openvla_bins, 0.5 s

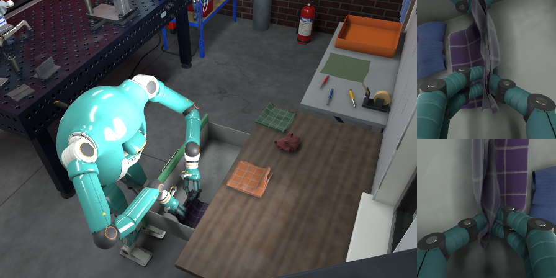R -134 356 1672, 39 64 66, 87 -1 -50, 0, tips 0 -7 143, 12 7 145, -12 9 145. L -81 282 1742, -1 99 13, -75 -10 66, 0, tips 0 9 144, 12 -7 145, -12 -9 146. Base. Camera 2078, -4 -71 -70

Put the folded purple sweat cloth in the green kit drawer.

111 135 147 136 115 141 0 128 128 128 128 128 128 128 128 128 110 134 146 136 116 141 0 128 128 128 128 128 128 128 128 128 128 128 128
